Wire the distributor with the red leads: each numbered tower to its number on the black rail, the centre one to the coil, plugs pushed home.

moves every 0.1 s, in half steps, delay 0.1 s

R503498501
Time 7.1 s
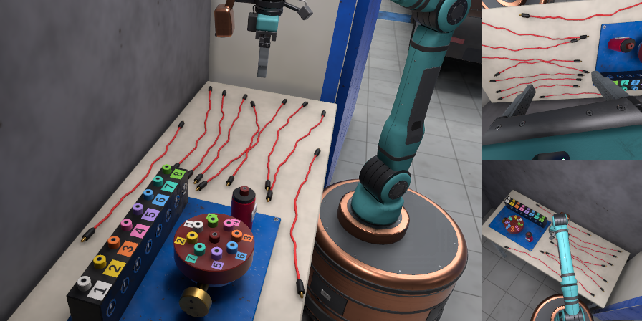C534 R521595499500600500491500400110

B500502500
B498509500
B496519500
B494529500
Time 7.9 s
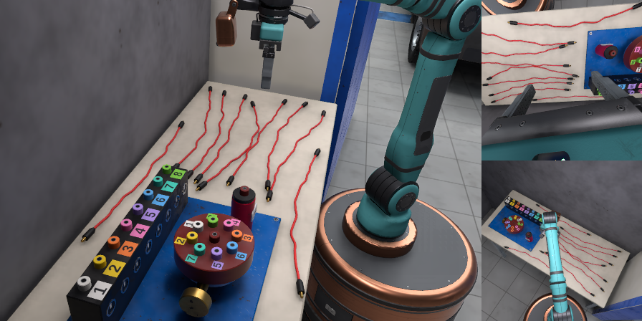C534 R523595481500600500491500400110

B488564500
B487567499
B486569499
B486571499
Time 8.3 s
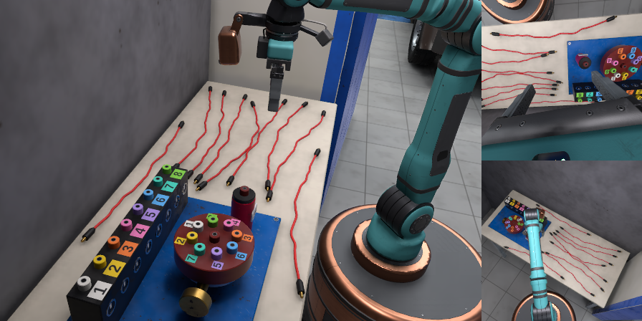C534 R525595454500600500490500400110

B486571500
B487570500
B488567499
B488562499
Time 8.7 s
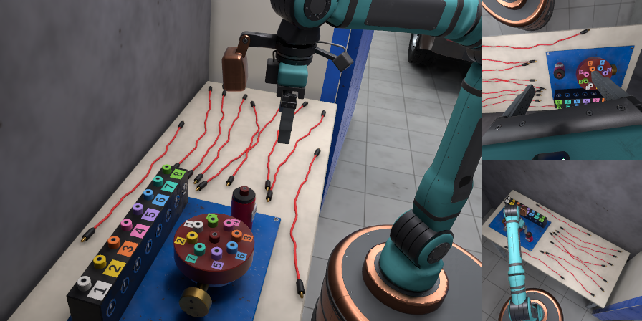C534 R528595424500600500490500400110

B489557499
B490551500
B492544500
B493535500
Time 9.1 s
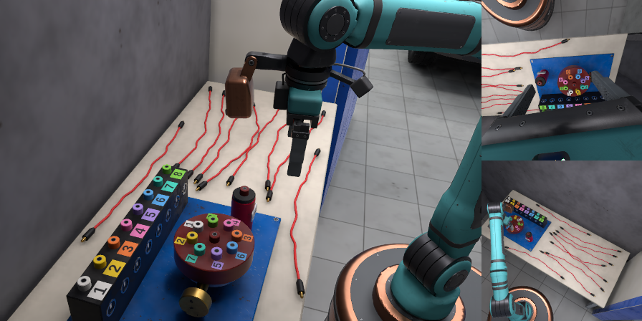C534 R530595401500600500490500400110

B495526499
B496517500
hold
hold
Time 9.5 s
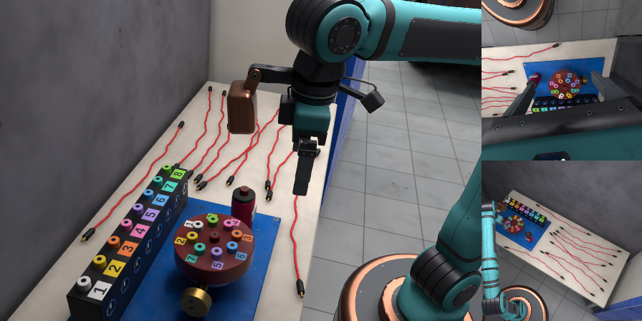C534 R531595391500600500490500400110

hold
hold
hold
R502498504
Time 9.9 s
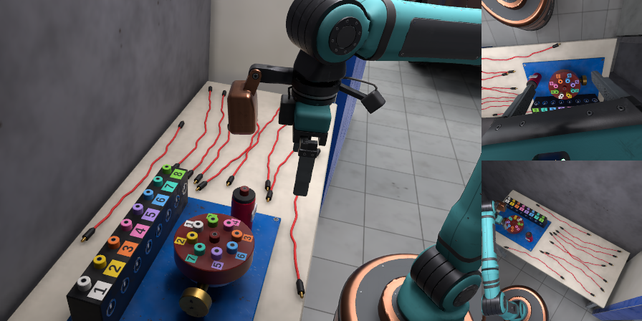C534 R531595391500600500490500400110

R501500511500502500500
R498506523499508498500
R494514538498516496500
R489528556497526495500
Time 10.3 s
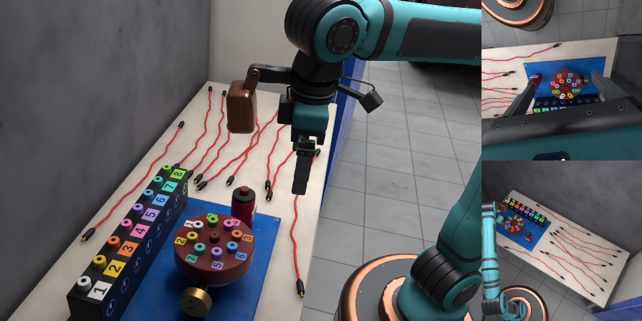C534 R531596393501600500488500401110

R486538573498534492494
R483548586497540490500
R481552589497544488490
R482556591497548488500
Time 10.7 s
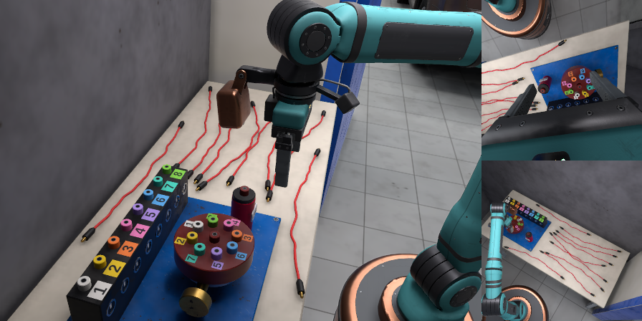C534 R528603405506600498469500405098

R481556589495548489494
R482558588495548489500
R482558588494548492493
R482558588494548492500
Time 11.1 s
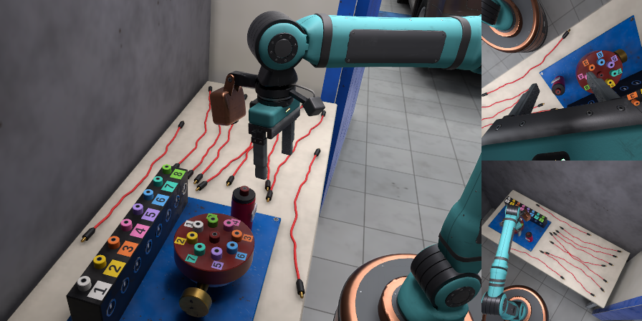C534 R525613420511599492443500418085

R482556591494548492492
R482556591491548491500
R482556591491548491492
R481556589490548494500
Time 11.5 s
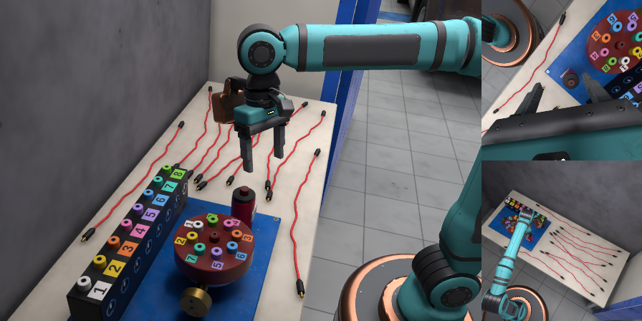C534 R521623435513598484422500437070

R481556589491548495492
R481556589491548495500
R482554591491548495492
R482554591489548496500
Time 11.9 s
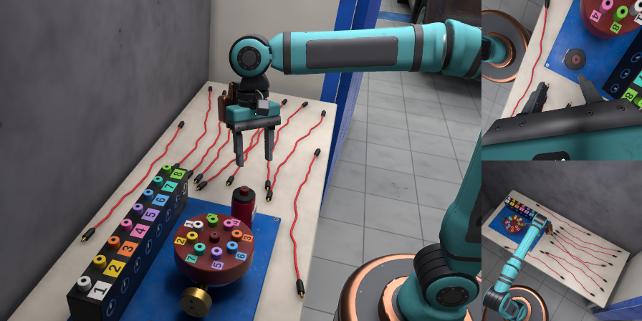C534 R518633450511596474408500461054

R482554591488548497492
R480554592488548499500
R480554592488548499492
R482554591489550501500
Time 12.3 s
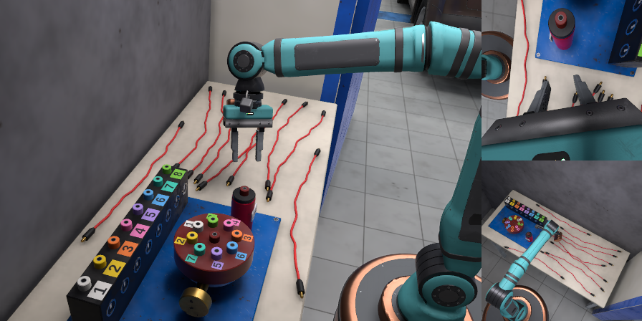C534 R514642465504594465401500488038

R482554591489548501494
R482556586489546501500
R483556579489542501500
R486552564492536502500
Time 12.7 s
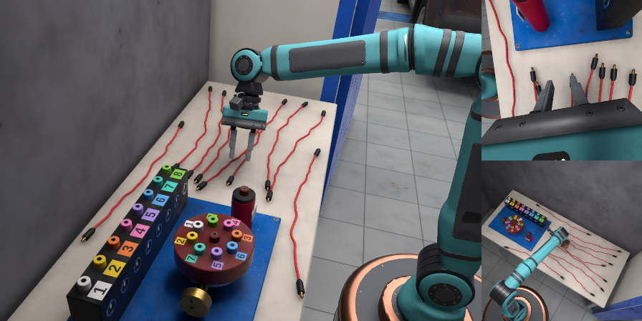C534 R510652480493591459401500516031

R490546549495528503500
R495534531498518501500
R499520516500510500497
R500510504
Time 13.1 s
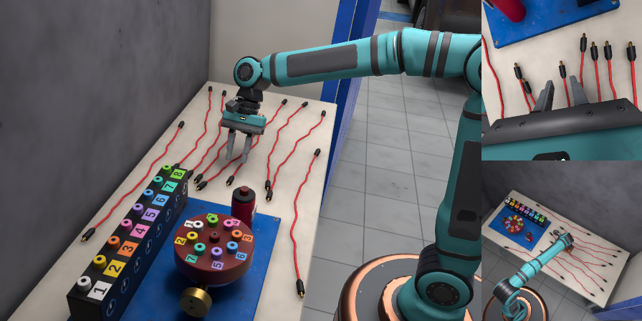C534 R509659488486589457405500531031

hold
R502500499501500502500
hold
hold
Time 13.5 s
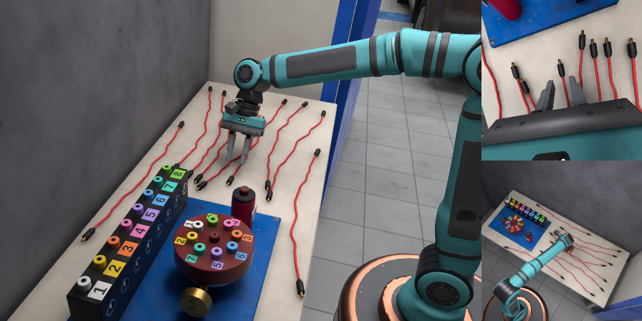C534 R509661489486590458405500532028

R502498499500500500500
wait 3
R501496497
R503494496
hold
hold
